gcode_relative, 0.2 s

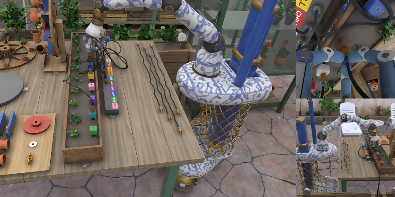R 681 -121 135, 27 3 -96, 96 10 27, 9, tips 0 -11 132, 11 7 132, -11 7 133. Base. Camera 698 1093 805, -22 -75 -63, -97 21 9

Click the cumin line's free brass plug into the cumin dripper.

G91 G1 X-0.5 Y-0.2 Z-7.6 A0.0 B0.2 C0.0 S19.2
M100 (thumb) 0.0 0.6 -1.1
M100 (index) -0.9 -0.3 -1.6
M100 (middle) 0.9 -0.8 -2.1
